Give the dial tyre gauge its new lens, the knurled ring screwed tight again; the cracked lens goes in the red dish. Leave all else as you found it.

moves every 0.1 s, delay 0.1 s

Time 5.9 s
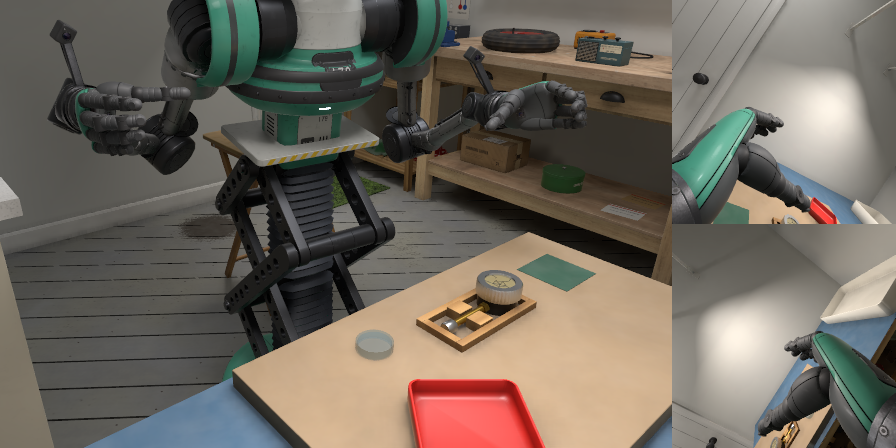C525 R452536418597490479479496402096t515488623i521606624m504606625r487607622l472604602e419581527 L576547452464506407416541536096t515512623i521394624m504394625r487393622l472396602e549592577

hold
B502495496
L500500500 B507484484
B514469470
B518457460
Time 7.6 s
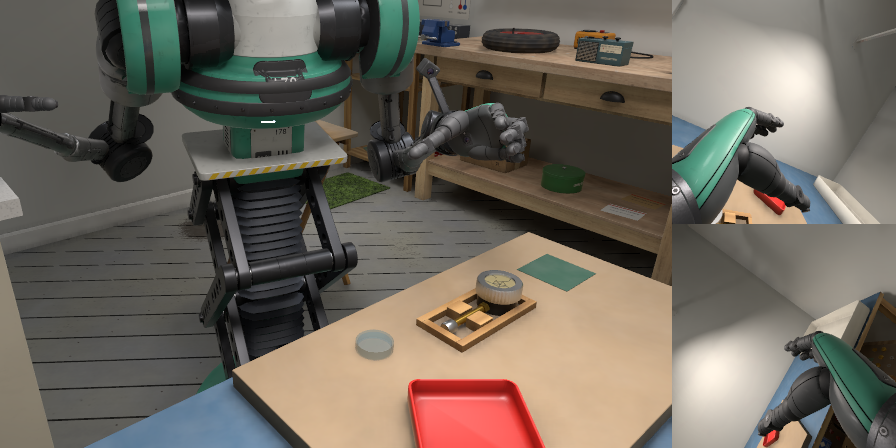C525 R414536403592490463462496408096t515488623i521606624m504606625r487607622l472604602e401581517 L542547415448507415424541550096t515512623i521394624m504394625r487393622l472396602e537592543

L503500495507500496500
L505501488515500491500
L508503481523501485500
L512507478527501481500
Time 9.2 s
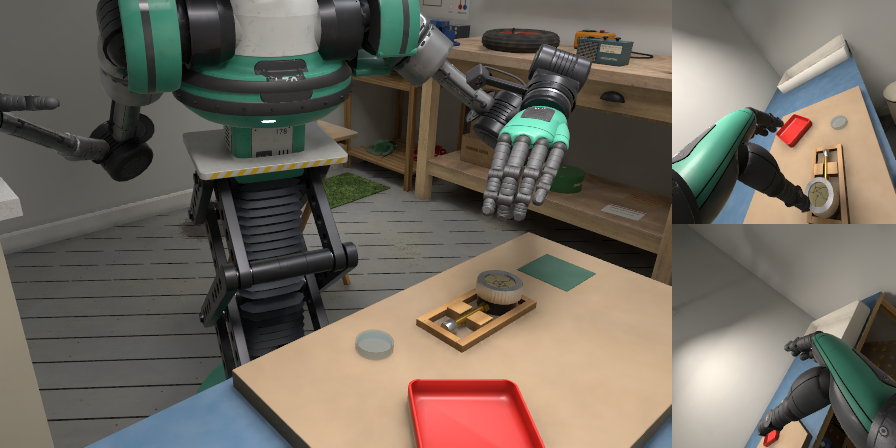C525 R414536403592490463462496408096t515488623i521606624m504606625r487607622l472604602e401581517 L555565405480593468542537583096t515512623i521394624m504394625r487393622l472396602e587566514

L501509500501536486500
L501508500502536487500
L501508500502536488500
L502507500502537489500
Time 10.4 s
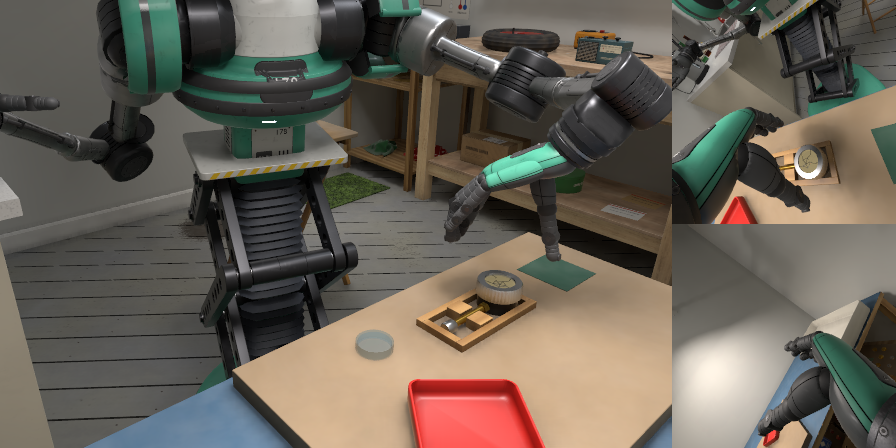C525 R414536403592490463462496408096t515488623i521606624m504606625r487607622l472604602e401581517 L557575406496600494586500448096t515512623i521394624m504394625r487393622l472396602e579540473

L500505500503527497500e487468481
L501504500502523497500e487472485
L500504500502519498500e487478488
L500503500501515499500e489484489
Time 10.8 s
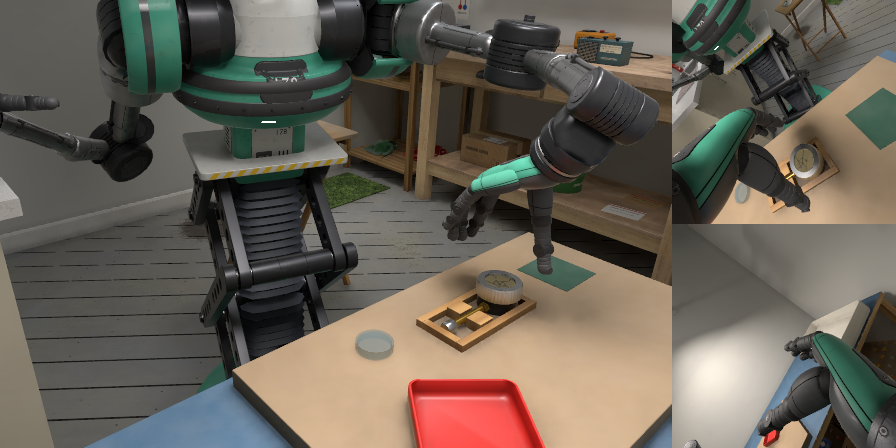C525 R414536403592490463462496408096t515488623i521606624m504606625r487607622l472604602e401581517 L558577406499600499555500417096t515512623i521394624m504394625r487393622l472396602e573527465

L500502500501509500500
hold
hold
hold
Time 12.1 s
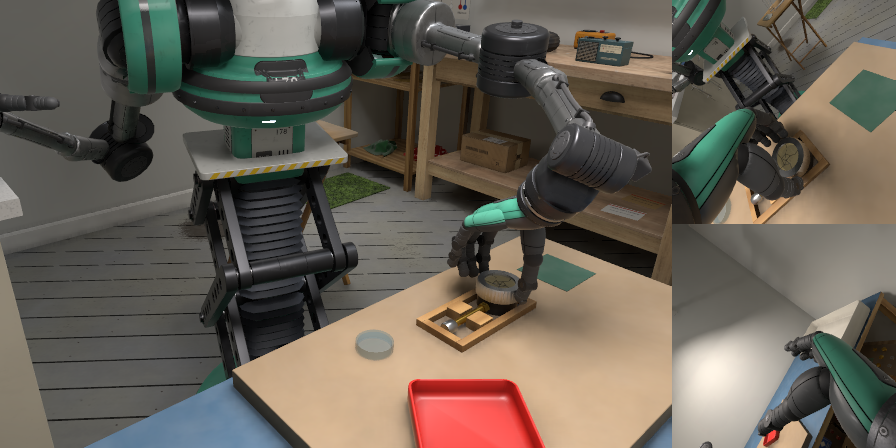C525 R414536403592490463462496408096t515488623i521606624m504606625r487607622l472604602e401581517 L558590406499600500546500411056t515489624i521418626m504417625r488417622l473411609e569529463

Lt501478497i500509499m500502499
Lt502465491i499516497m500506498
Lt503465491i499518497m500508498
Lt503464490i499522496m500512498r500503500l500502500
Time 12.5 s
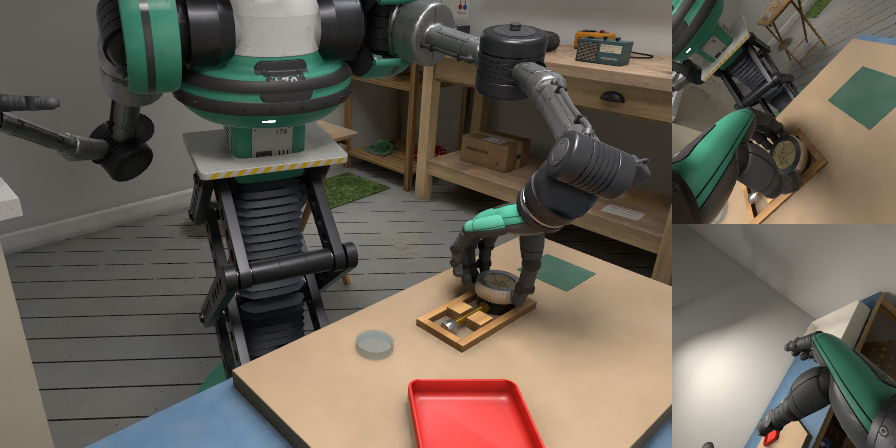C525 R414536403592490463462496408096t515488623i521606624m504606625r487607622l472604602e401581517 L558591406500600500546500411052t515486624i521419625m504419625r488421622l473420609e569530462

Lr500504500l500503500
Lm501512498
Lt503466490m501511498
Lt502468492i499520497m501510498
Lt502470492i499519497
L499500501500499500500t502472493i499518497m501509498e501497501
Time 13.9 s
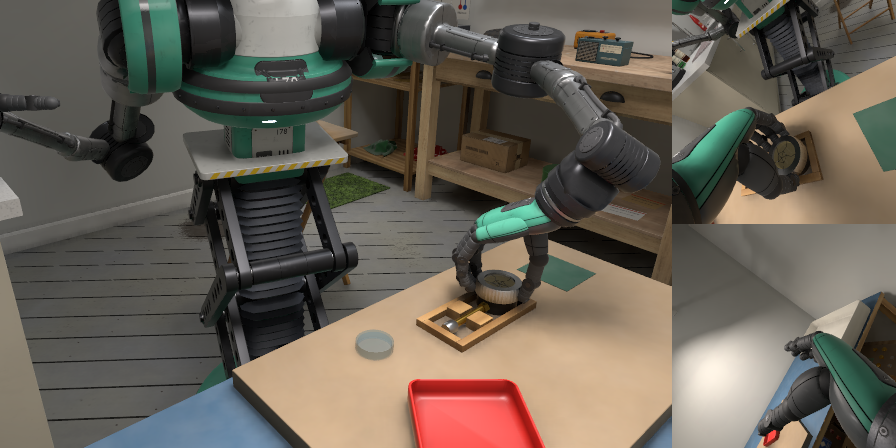C525 R414536403592490463462496408096t515488623i521606624m504606625r487607622l472604602e401581517 L559591406501600500584499446051t513485624i522420625m504420625r488425622l473423609e577530469

L499500501500446501500t505473494i498515498
L499500502500446501500t502471494i499516498
L499500502500446501500e526494546
L499500501500447500500
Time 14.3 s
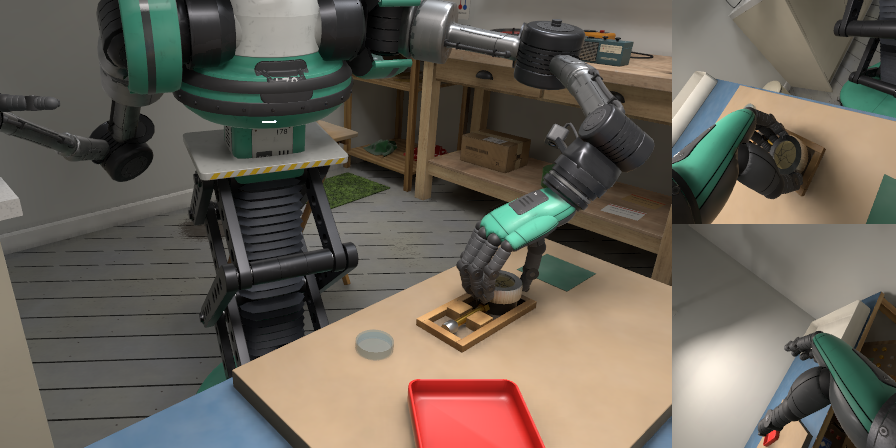C525 R414536403592490463462496408096t515488623i521606624m504606625r487607622l472604602e401581517 L559591406501600500598499519050t516486624i521420625m503421625r488425622l473423609e591530486

L498500501500450500500
L498501501500453500500
L499501501500456500500e507484520
L499501501500459500500
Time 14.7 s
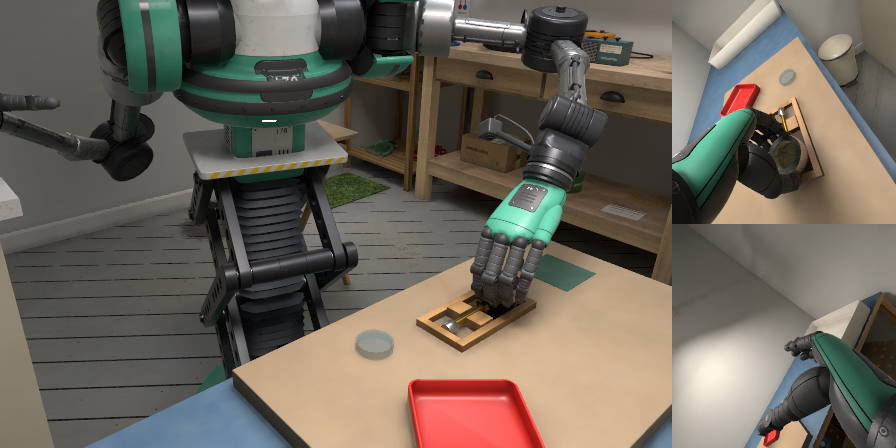C525 R414536403592490463462496408096t515488623i521606624m504606625r487607622l472604602e401581517 L559591406500600500562500578050t515485624i521419625m503420625r488425622l473423609e598526501

L499501501500461500500
L499502501501461499500
L499502501501460499500i499518497m502509498
L499501500501457499500t505472493
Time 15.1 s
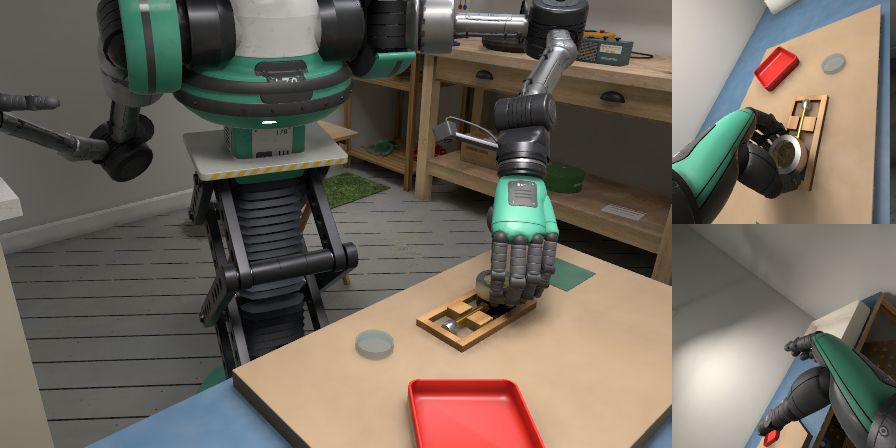C525 R414536403592490463462496408096t515488623i521606624m504606625r487607622l472604602e401581517 L558591406499600500510500599050t514484624i521419626m503419625r488425622l473423609e599521504

L500502500501453499500
L500502500501448499500t505471493i498519497m501510498
L500501500501446498500
L500501500502446498500t503471493
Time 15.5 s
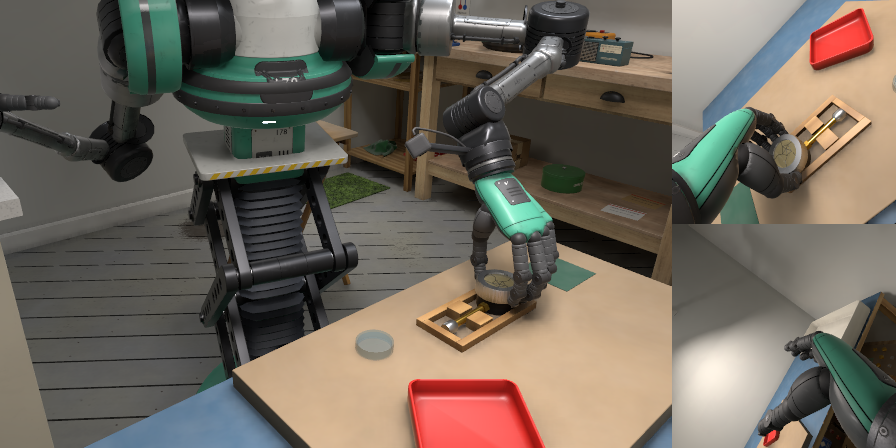C525 R414536403592490463462496408096t515488623i521606624m504606625r487607622l472604602e401581517 L558591406498600499444500583050t516484624i521418625m504420625r488425622l473423609e597524497

L501501500502446499500e476506456
L501501500502446499500
L501501500502446499500t501471493e472509462
L501502501502446499500e471499464
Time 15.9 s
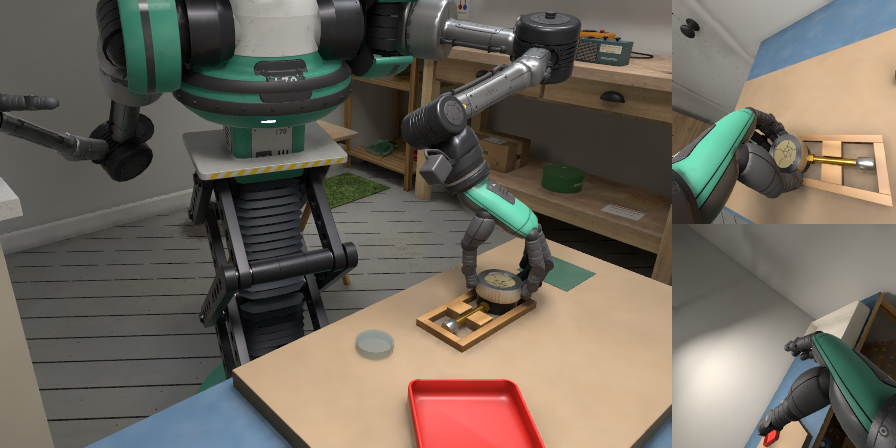C525 R414536403592490463462496408096t515488623i521606624m504606625r487607622l472604602e401581517 L558590406499600499405499530050t517484624i521419625m504420625r488425622l473423609e587527480

L501502501502446499500e470485466
L501502501502450499500e471479471
L501502501502460500500e477483480
L501501502502473500500t500472493m501508498e484488487
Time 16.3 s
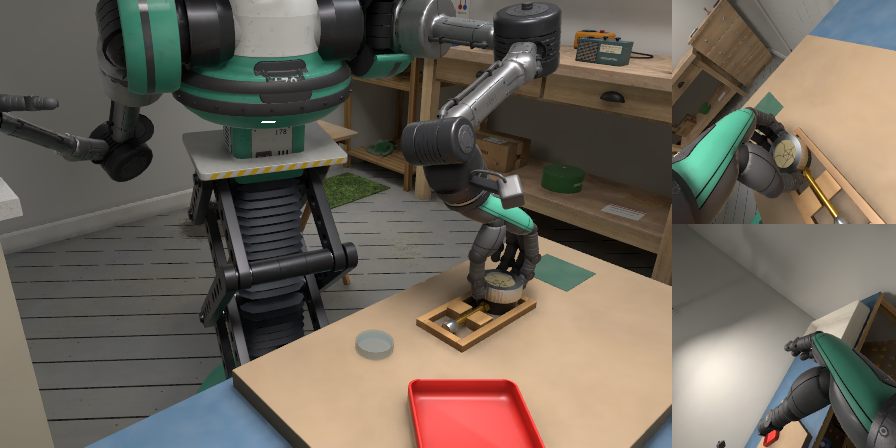C525 R414536403592490463462496408096t515488623i521606624m504606625r487607622l472604602e401581517 L558591406500600499413499450050t517484624i521419625m504420625r488425622l473423609e575523467

L501501502501486500500
hold
Lt499470493m501508499
hold
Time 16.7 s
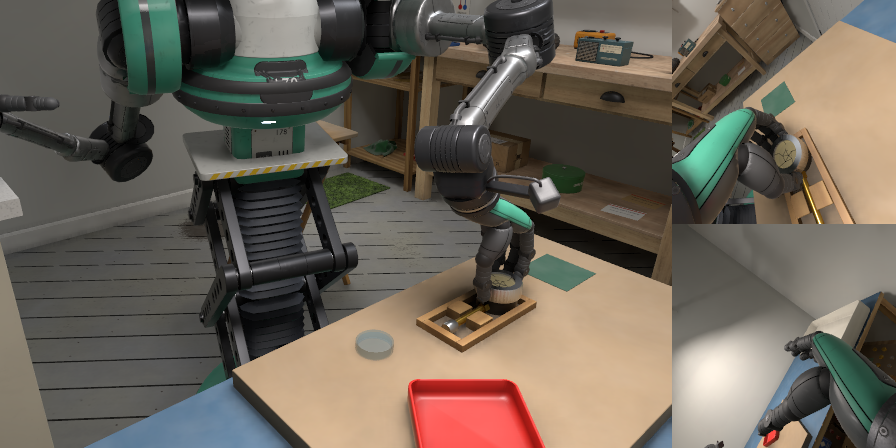C525 R414536403592490463462496408096t515488623i521606624m504606625r487607622l472604602e401581517 L558590406500600499424499435050t517485624i521419625m504420625r488425622l473423609e571520464

Lt499480496i499512498m501505499
L501502502t500495500i500503500m500501500e499497500
L501502502501501500500t500501500i500499500m500499500r500499500l500499500e498495499
Lt500501500i500498500m500498500r500498500l500498500e498494499
L501501501501504500500t500501500i500498500m500497500r500497500l500497500
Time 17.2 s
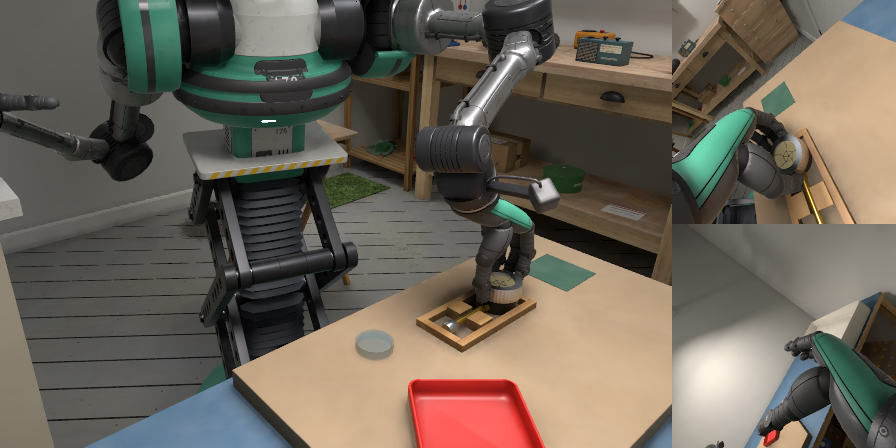C525 R414536403592490463462496408096t515488623i521606624m504606625r487607622l472604602e401581517 L558591406500600500423500436054t517488625i521418625m504420625r488424622l473422609e571519463

L501500500500511500500t500501500i500497500m500497500r500497500l500497500
L501499500500522500500t499507500i500494500m500493500r500491500l500491500e507489507
L500499501500538500500t498507499i500495500m500495500r500491500l500491500
L500499501499551500500t498504500i500499500m500498500r500493500
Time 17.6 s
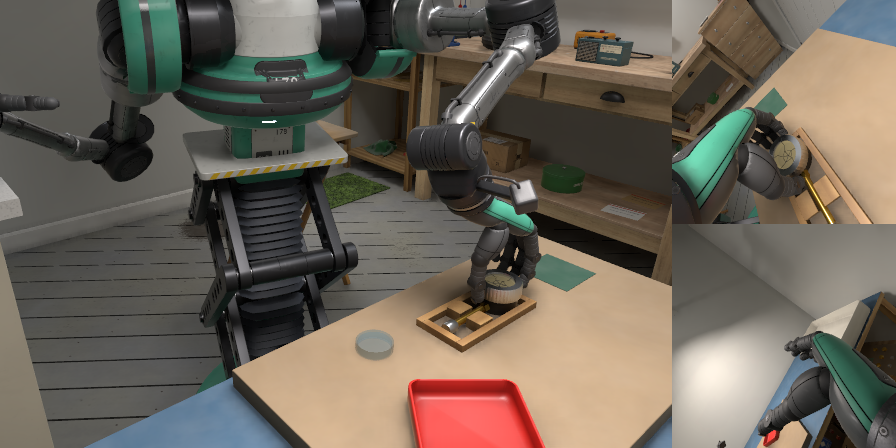C525 R414536403592490463462496408096t515488623i521606624m504606625r487607622l472604602e401581517 L558591406500600500411500455064t517492625i521413625m504414625r488417622l472414609e572516465

L500500501499557501500t498500500
L500499500500558501500
L500500501500558500500e528489537
L500499500499557500500t500499500
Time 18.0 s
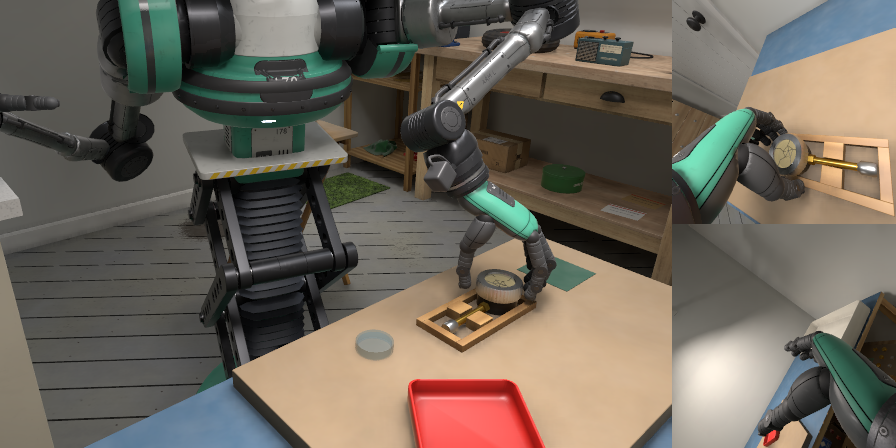C525 R414536403592490463462496408096t515488623i521606624m504606625r487607622l472604602e401581517 L558591406500600501406499534066t515494624i521413625m504413625r488413622l473411609e582511475

L499499500499557501500e527495545
L499499500499557502500
L500500500499554501500
L501500500499550501500
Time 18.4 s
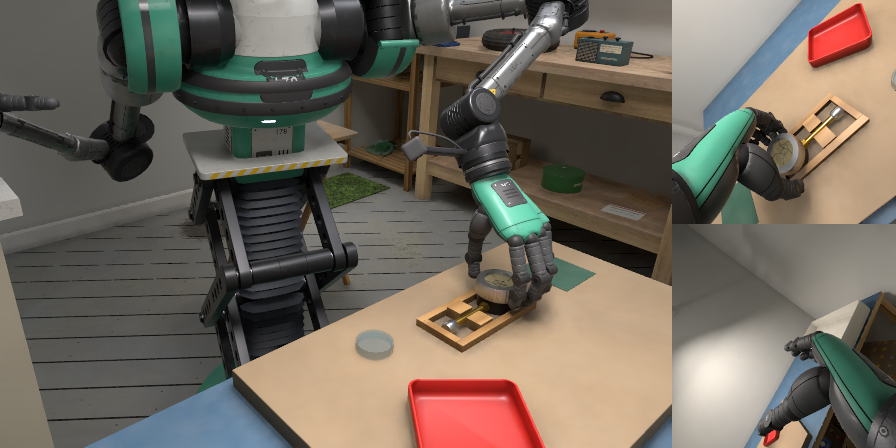C525 R414536403592490463462496408096t515488623i521606624m504606625r487607622l472604602e401581517 L558591407500600501462499592065t515494624i521413625m504413625r488413622l473411609e593509491

Re500500499 L501499500499543501500e505493518
L502498499499535502500
L502498498499531501500
L501499498499530501500e504514505
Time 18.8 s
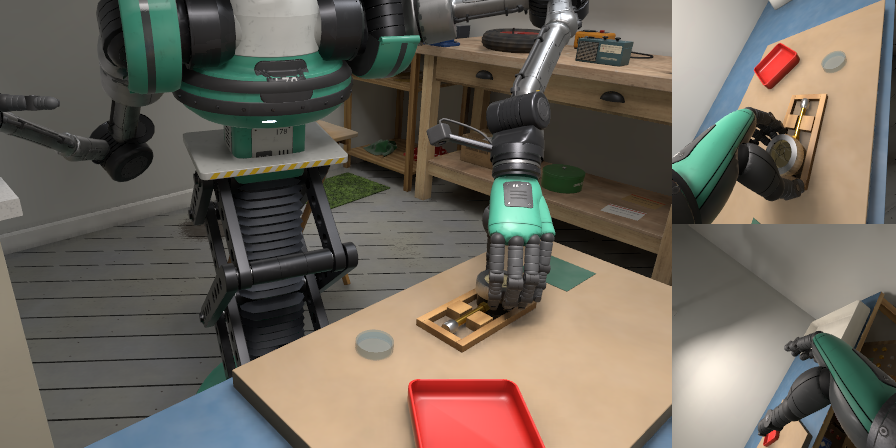C525 R414536403592490463462496408096t515488623i521606624m504606625r487607622l472604602e401581517 L558591407500600501520499598065t515494624i521413625m504413625r488413622l473411609e596507499

L501500499499531501500e506528505
L502500500500532501500
L502499500500533500500
L500498499499539500500
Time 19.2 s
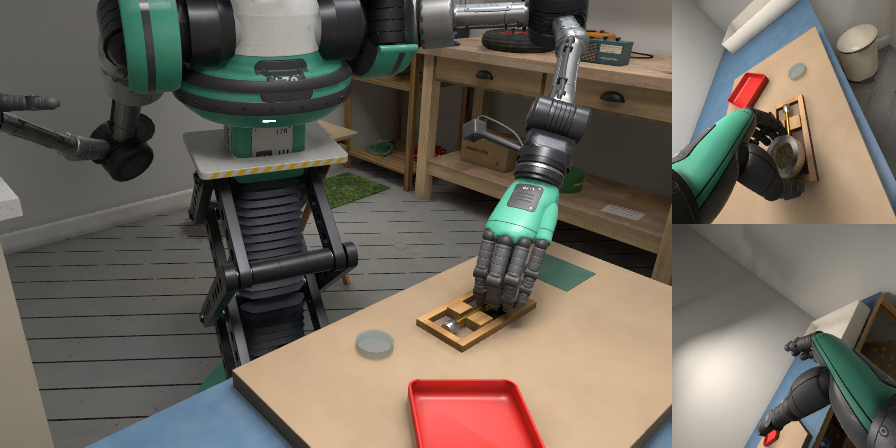C525 R414536403592490463462496408096t515488623i521606624m504606625r487607622l472604602e401581517 L558591407500600501560499580065t515494624i521413625m504414625r488413622l473411609e598515501

L499499500499546501500
L500500500499552501500e486516465
L501500499499556501500
L500500499499558500500
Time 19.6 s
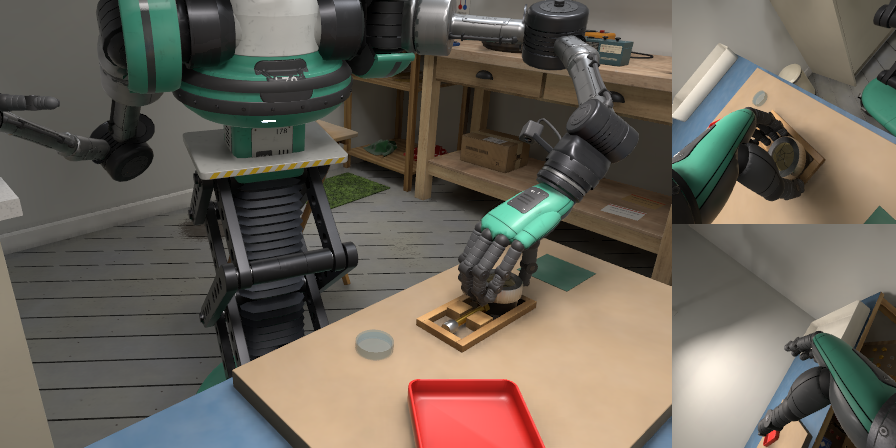C525 R414536403592490463462496408096t515488623i521606624m504606625r487607622l472604602e401581517 L558591407500600500597500525065t515494624i521413625m504414625r488413622l473411609e595523492

L500501500500558500500e466506449
L500500500500558499500
L501499499500558499500
L500500499500552499500e462499465
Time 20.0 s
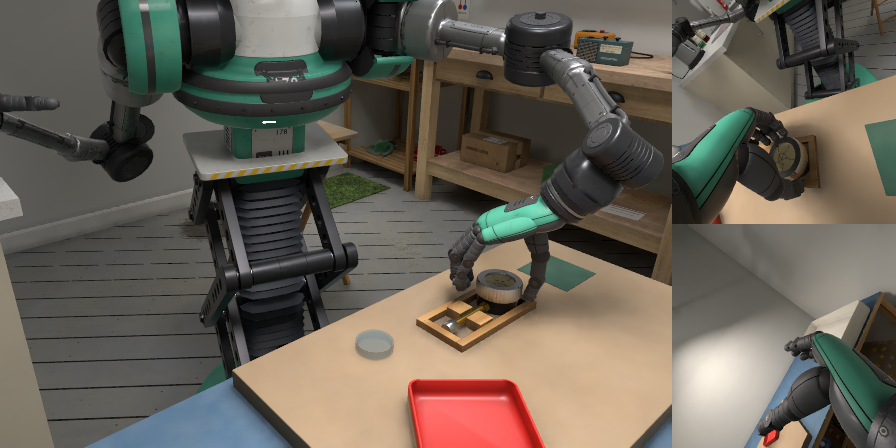C525 R414536403592490463462496408096t515488623i521606624m504606625r487607622l472604602e401581517 L558591406498600499584501445065t515494624i521413625m504414625r488413622l473411609e581526473

L500500500500540498500
L501499500500525498500
L502499500500512498500
hold
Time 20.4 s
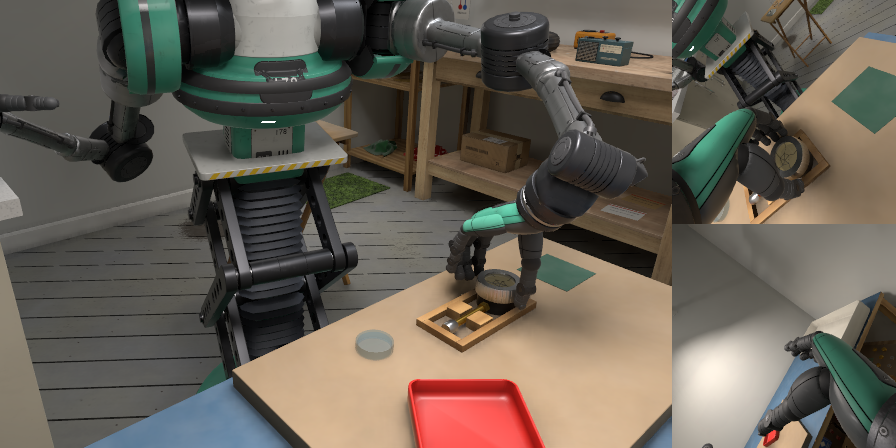C525 R414536403592490463462496408096t515488623i521606624m504606625r487607622l472604602e401581517 L558591406498600500547501412065t515494624i521413625m504414625r488413622l473411609e570526463

L501500500
hold
Lt500495500i500505500m500505500r500505500l500505500
L500500500500499500500t500489500i500511500m500511500r500510500l500511500
Lt500496500i500502500m500501500r500506500l500506500
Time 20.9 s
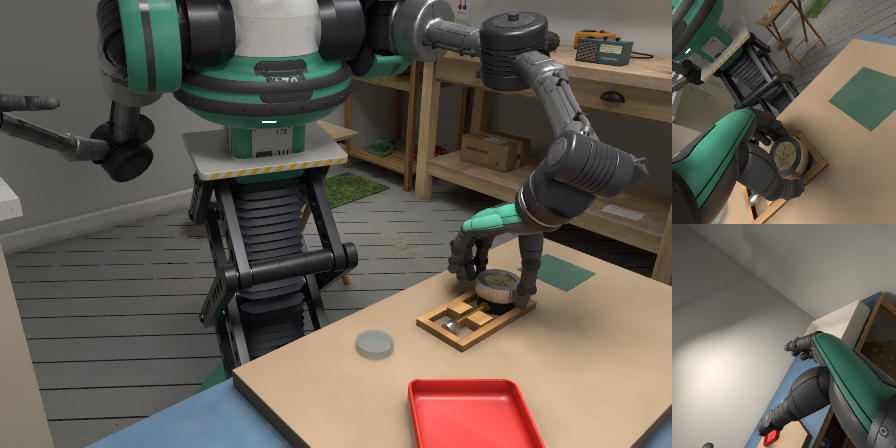C525 R414536403592490463462496408096t515488623i521606624m504606625r487607622l472604602e401581517 L558591406500600500546500411063t515493624i521414625m504415625r488414622l473412609e569526462

L500500500500499500500t501486499i500506500m500502500r500504500l500503500
Lt502473495i499512499m500504499
L500499501500499500500t503463491i499518497m500509498
L499499501501494500500t503465491i499518497
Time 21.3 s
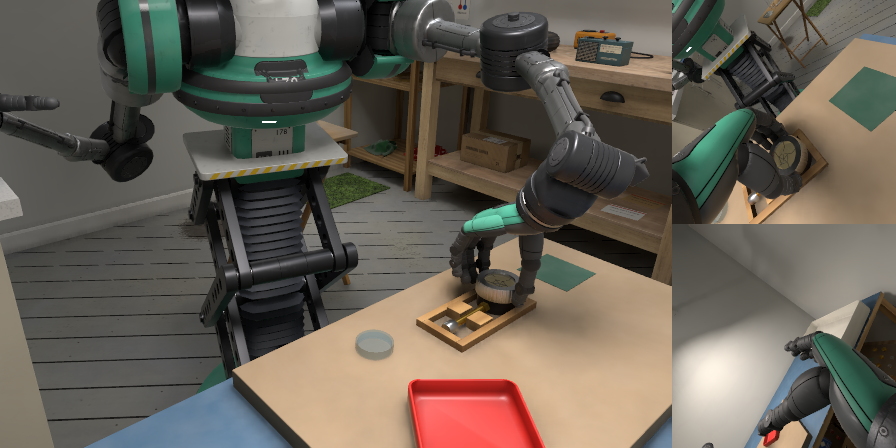C525 R414536403592490463462496408096t515488623i521606624m504606625r487607622l472604602e401581517 L558591406500600500547500412052t515486624i521419626m504420625r488421622l473420609e569526462

L499499501501484500500t504463490i499523496m501511498r500505500l500505500
L499499502500470500500e519499515
L499499502500456500500
L499499502500446500500t503466491i500520496m500510498
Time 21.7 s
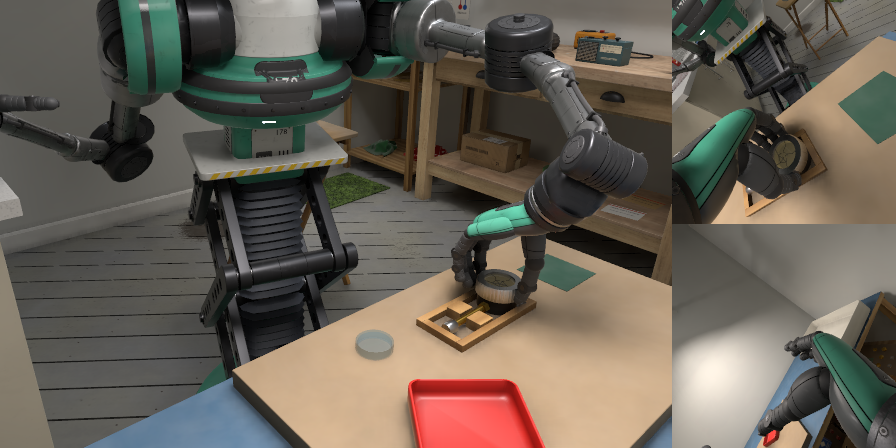C525 R414536403592490463462496408096t515488623i521606624m504606625r487607622l472604602e401581517 L558591406500600500566500425050t515486624i521420626m504421625r488425622l473424609e573526465

L499499502501442500500t503468492i500519496m500509498e540497545
L499499502500442501500t503471493i499517497m500508498
L499499502500442501500t504473495i499516498m500507499e532491549
L499499502500443501500t505475495i499515498
